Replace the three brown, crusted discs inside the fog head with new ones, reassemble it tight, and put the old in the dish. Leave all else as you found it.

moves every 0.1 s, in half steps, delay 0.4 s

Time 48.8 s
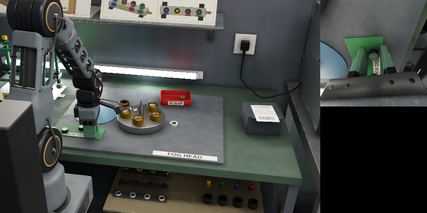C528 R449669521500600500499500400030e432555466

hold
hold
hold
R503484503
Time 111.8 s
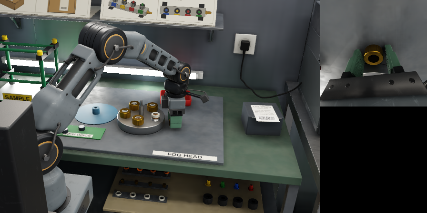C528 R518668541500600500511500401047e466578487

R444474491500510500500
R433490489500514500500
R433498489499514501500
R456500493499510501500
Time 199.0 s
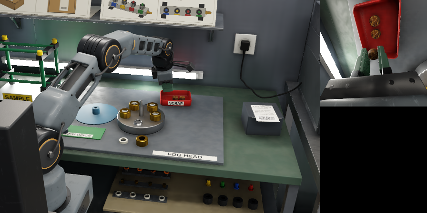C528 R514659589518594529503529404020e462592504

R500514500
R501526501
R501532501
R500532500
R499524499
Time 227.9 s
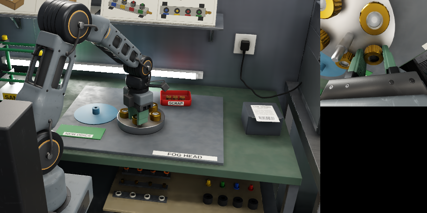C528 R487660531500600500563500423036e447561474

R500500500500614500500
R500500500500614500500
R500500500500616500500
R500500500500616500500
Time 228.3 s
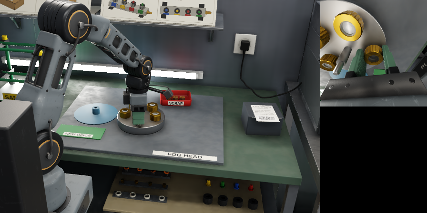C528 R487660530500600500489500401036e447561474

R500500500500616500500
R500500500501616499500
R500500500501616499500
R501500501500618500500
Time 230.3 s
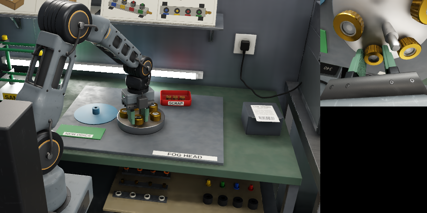C528 R487661531500600500598500521036e447561475

R500500500500462500500
R500500500500410500500
R500500500500388500500
R500500500500384500500
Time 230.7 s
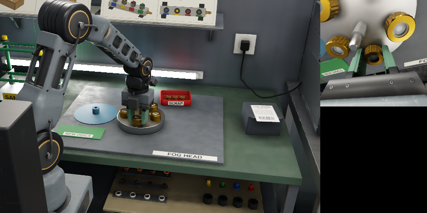C528 R487661531500600500595500468043e447561475

R500498500500384500500
R500498500500384500500
R500500500500384500500
R500500500500384500500
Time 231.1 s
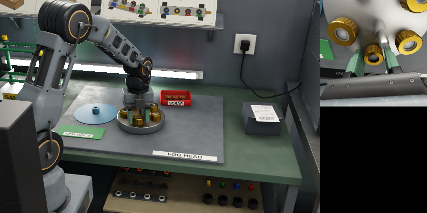C528 R487661531500600500591500542043e447561475

R500500500500384500500
R500500500500384500500
R500500500500384500500
R500500500500384500500
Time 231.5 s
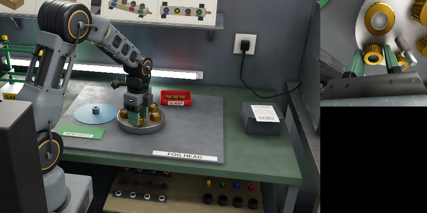C528 R487661531500600500525500597043e447561474

R500500500499384499500
R500500500499384499500
R500500500500384500500
R500500500500384500500
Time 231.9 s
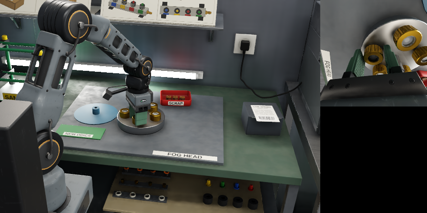C528 R487661531500600500442500581043e447561474

R500500500500384500500
R500500500500384500500
R500500500500384500500
R500500500499386499500
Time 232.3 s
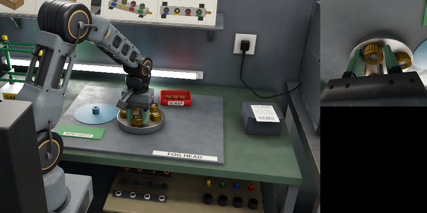C528 R487661531500600500400500507043e447561474

R500500500499386499500
R500500500500384500500
R500500500500382500500
R500500500500384500500
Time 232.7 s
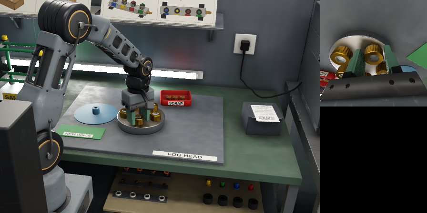C528 R487661531500600500431500428043e447561474

R500500500500386500500
R500500500500392500483
R500500500500428500500
R500500500500468500500
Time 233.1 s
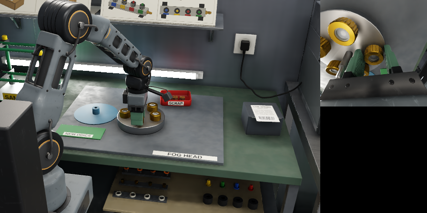C528 R487661531500600500512500401043e447561475

R500500500500490500500
hold
hold
hold
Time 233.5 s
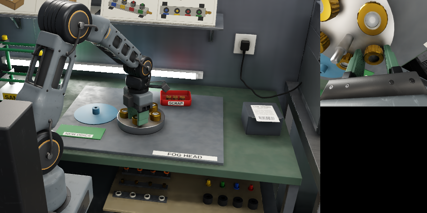C528 R487661531500600500563500422042e447561475

hold
R500500500500548500500
R500500500500598500500
R500500500500614500500
R500500500500616500500
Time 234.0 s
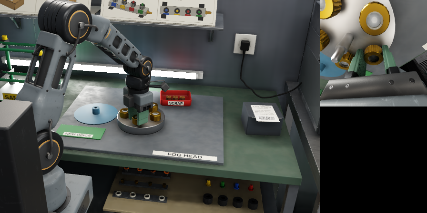C528 R487661531500600500563500423037e447561475

R500500500500616500500
R500500500500616500500
R500500500500616500500
R500500500500616500500
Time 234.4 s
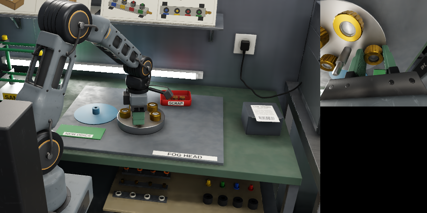C528 R487661530500600500489500401037e447561475

R500500500501616499500
R500500500501616499500
R500500500500614500500
R501500501500616500500
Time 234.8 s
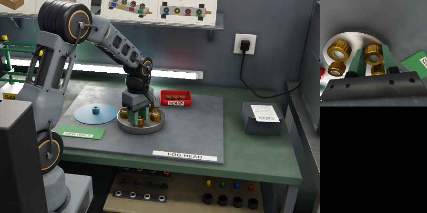C528 R487661530500600500417500445037e447561475

R501500501500616500500
R501500501501616499500
R501500501501616499500
R501500501500616500500
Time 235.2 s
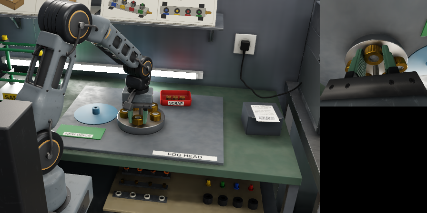C528 R487661530500600500404500529037e447561475

R501500501501618501500
R501500501501616501500
R501500501500616500500
R501500501501616499500
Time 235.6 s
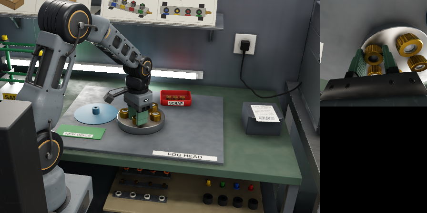C528 R487661530500600500461500592037e447561475

R500500500501616499500
R500500500501616499500
R500500500501616499500
R500500500501616499500
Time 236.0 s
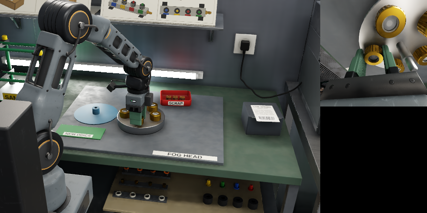C528 R487661531500600500546500589036e447561475

R500500500501616499500
R500500500500610500510
R500500500500574500506
R500500500500526500500
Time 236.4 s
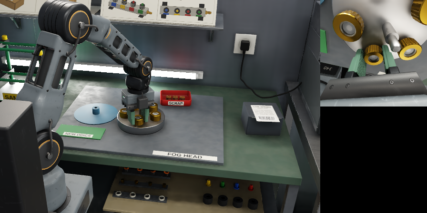C528 R487661531500600500598500521036e447561475

R500500500500462500500
R500500500500408500500
R500500500500386500500
R500500500500384500500
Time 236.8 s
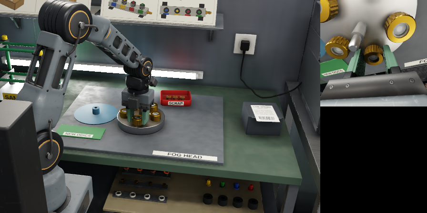C528 R487661531500600500595500468046e447561475

R500500500500384500500
R500500500500384500500
R500500500500384500500
R500500500500384500500
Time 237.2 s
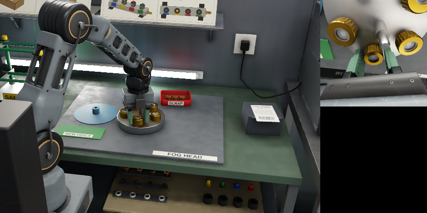C528 R487661531500600500590500543042e447561475

R500500500500384500500
R500500500500384500500
R500500500500384500500
R500500500500384500500
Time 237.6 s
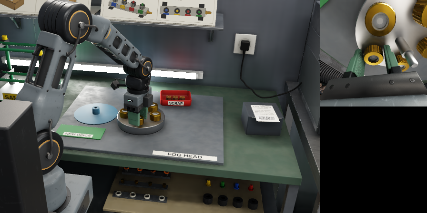C528 R487661531500600500524500597042e447561475

R500500500500382500500
R500500500500390500483
R500500500500428500500
R500498500500468500500
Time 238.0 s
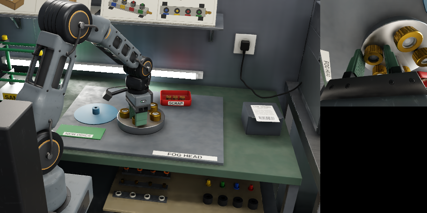C528 R487661531500600500440500580042e447561475

R500498500500490500500
hold
hold
hold
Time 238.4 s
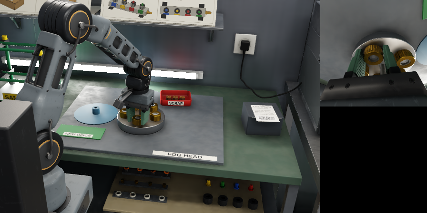C528 R487661531499600500407499537037e447561475

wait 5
R500498500500540500500
R500498500500582500500
R500498500500598500500
R500498500500598500500
R500498500500598500500
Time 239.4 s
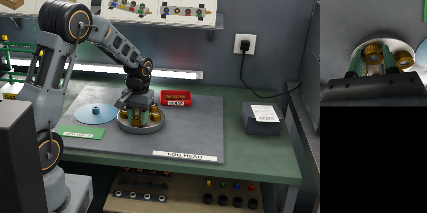C528 R487661531499600500408499539037e447561475

R500498500500600500500
R500498500500598500500
R500498500500594500500
R500498500500568500500
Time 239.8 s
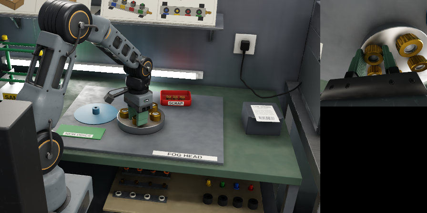C528 R487661530500600500458500591037e447561475

R500498500500540500500
R500498500500530500500
R500498500500526500500
R500498500500526500500
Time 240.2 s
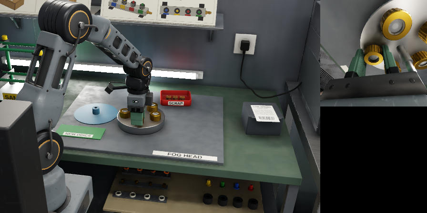C528 R487661530500600500527500596037e447561475

R500498500500526500500
R500498500500526500500
R500498500500526500500
R500498500500520500500
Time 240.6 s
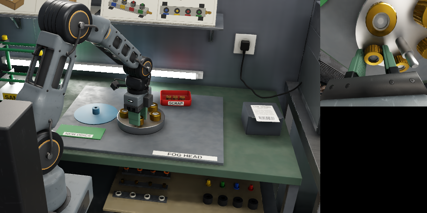C528 R487661530500600500548500588037e447561475

R500498500500514500500
R500500500500496500500
hold
hold
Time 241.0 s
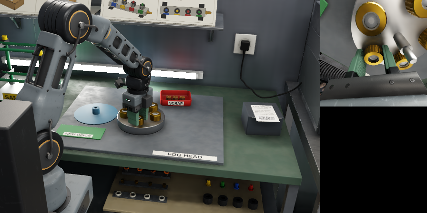C528 R487661530500600500562500578037e447561475

hold
hold
R500500500500504500500
R500500500500512500510
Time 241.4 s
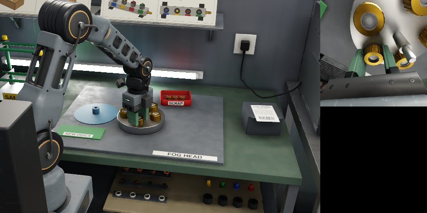C528 R487661530500600500562500578037e447561475

hold
hold
R500500500500504500500
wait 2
R500498500
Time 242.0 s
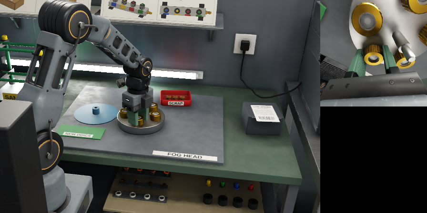C528 R487661530500600500565500576037e447561475

R500484500500494500500
R500468500500486500500
R497456500
R493454505500496500491
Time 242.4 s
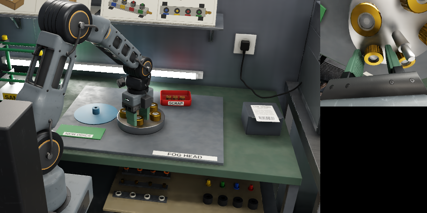C528 R487661530500600500567500575047e447561475

R476470519
R454490534
R430498553
R413500565
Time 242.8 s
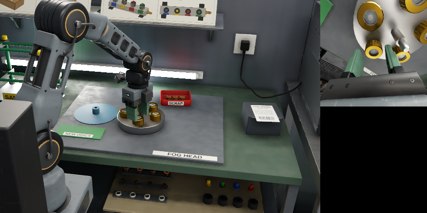C528 R486654531500600500562500579047e444559471

R405504568
R405512568
R409528567
R417546560
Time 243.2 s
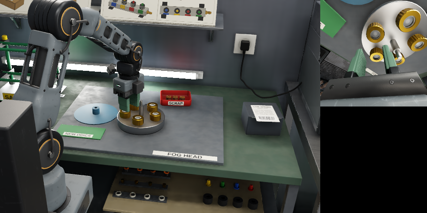C528 R474651539500600500561500579038e440559475

R439544545
R462532528
R482516514
hold
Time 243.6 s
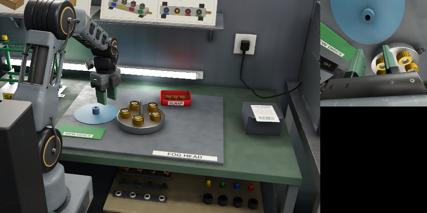C528 R454655554500600499561500579038e435563485

hold
hold
hold
hold
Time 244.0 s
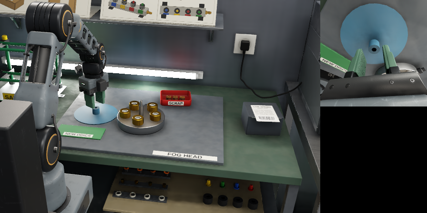C528 R447661559500600500561500579038e434566489

R501502501
hold
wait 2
R501512499
R501524499
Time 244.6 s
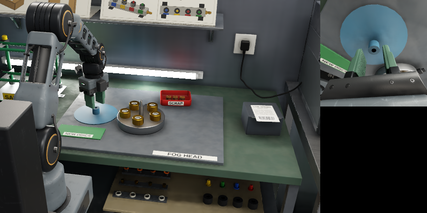C528 R447662559500600500561500579038e434566489

R500530500
R500528500
R500520500
R500512500
R500506500
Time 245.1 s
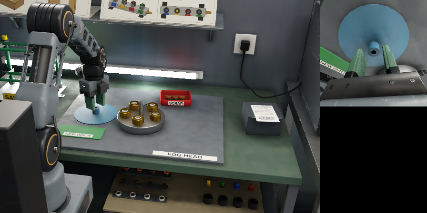C528 R447665559500600500561500579038e435567491

hold
R500500500
R500500500503500500480
hold
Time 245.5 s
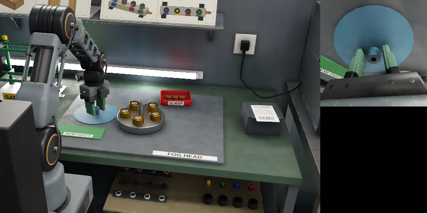C528 R447669559500600500561500579038e435568492

R500500500500500500500
hold
hold
hold
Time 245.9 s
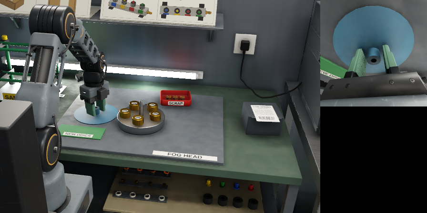C528 R447669559500600501561499579038e435568492

hold
hold
R500500500500500500504
hold
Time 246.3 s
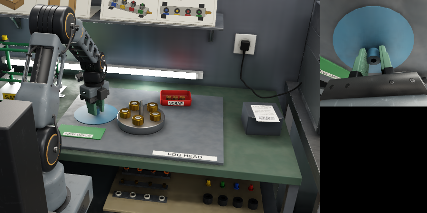C528 R447669559500600500561500579025e435568492

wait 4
R500484500
R501464499
R510436495
R525416490
R555410480
R583420469
R605446462
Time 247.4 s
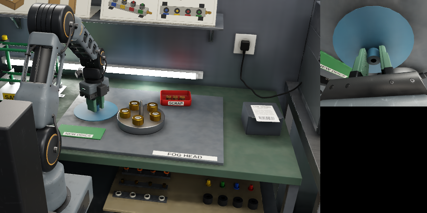C528 R448662559500600501561499579025e434565488

R612472460
R612490460
R603500462
R576508471
